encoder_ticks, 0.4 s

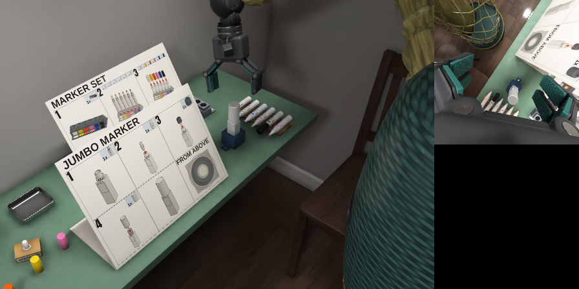R joints 142 73 36 122 -61 -79 132, 537 -366 264, -19 25 -95, 98 -5 -20, 112. Torso joints 690. Camera 249 576 933, 25 -71 -66, -94 -34 0
3666,2875,2460,3436,1350,1146,3555,112,690

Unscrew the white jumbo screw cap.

3670,2926,2452,3446,1185,1118,3648,112,690
